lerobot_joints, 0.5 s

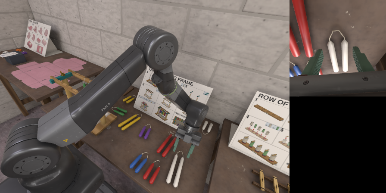R joints 28 63 72 -15 66 -26, 461 -345 45, -42 -5 -91, 12 -99 0, 59. Torso joints 448. Base. Camera 35 -351 649, 69 39 -61, 54 -83 8
{"j1.pos": 28.0, "j2.pos": 63.1, "j3.pos": 72.1, "j4.pos": -15.1, "j5.pos": 66.3, "j6.pos": -26.2, "grip.pos": 53, "t1.pos": 448.4, "forward.pos": 0.0, "left.pos": 0.0, "turn_left.pos": 0.0}

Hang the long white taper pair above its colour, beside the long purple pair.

{"j1.pos": 28.4, "j2.pos": 65.8, "j3.pos": 72.7, "j4.pos": -15.7, "j5.pos": 63.0, "j6.pos": -25.6, "grip.pos": 53, "t1.pos": 448.4, "forward.pos": 0.0, "left.pos": 0.1, "turn_left.pos": 0.0}
